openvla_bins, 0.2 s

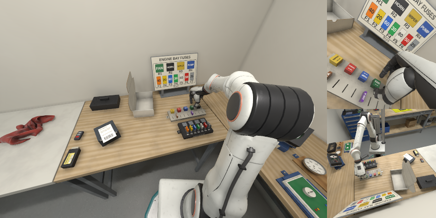R 233 -38 857, 0 72 69, -23 -67 71, 22, tips 21 36 176, 22 97 178, 9 62 105, -14 57 94, -30 55 85. Base. Camera 641, 0 -72 -69

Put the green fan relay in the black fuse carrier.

127 131 136 128 128 128 40 128 128 128 128 128 128 128 128 128 128 128 128 128 128 128 128 128 128
